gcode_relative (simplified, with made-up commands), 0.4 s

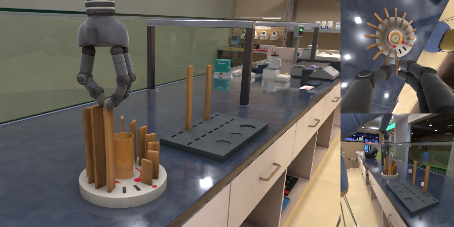R 669 338 257, -5 0 -100, -97 -22 5, 2, tips 0 -13 176, 15 11 178, -15 11 178. Base. Camera 222 863 423, 46 -84 -28, -87 -49 2

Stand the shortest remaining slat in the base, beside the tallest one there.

G91 G1 X0.5 Y0.1 Z-5.8 A-0.2 B0.8 C0.0 S0.0
